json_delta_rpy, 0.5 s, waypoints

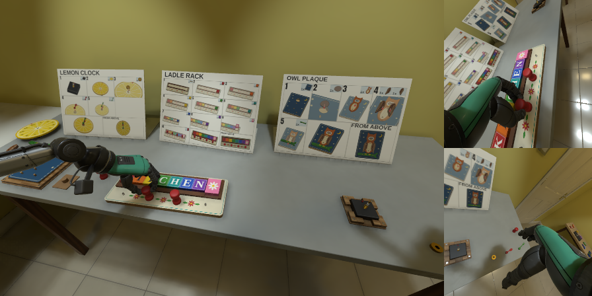R 421 -411 270, -1 0 -100, 69 -72 -1, 96, tips 15 -12 123, 21 106 124, 4 106 125, -13 107 122, -28 104 102. L 439 322 59, 4 4 -100, -65 76 0, 18, tips 15 -30 124, 24 -64 125, 6 -63 124, -10 -42 56, -22 -41 51. Base. Head 11 32. Camera 149 18 493, 75 17 -63, 20 -98 -3

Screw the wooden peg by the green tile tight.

{"right": {"position": {"x": 0.1, "y": -0.1, "z": 0.0}, "thumb": {"thumb_x": -0.1, "thumb_y": 0.0, "thumb_z": 0.0}}, "left": {"position": {"x": -2.1, "y": -5.1, "z": -1.6}, "rotation": {"roll": 0.1, "pitch": 2.1, "yaw": -60.0}, "grip": 0.03, "thumb": {"thumb_x": 1.5, "thumb_y": -24.4, "thumb_z": -8.9}, "index": {"index_x": -2.1, "index_y": 12.7, "index_z": -4.2}, "middle": {"middle_x": 0.0, "middle_y": 9.4, "middle_z": -4.2}, "ring": {"ring_x": -0.4, "ring_y": -0.3, "ring_z": -0.3}, "little": {"little_x": 0.7, "little_y": 0.7, "little_z": 0.5}}, "head": {"pan": 0.1, "tilt": -0.1}}
